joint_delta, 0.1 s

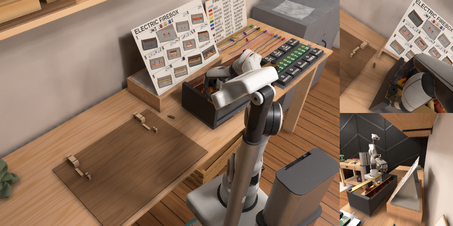R joints 39 -18 124 19 63 -80, 450 -157 198, 1 4 -100, 99 14 2, 16, tips 13 41 177, 29 93 179, 9 64 99, -14 58 89, -31 57 80. Torso joints 411. Base. Camera -437 662 1199, 61 -40 -68, -54 -84 0

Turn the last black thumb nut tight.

R500500500500500500487t487510500i512491500m500500500l500500500 B500500500
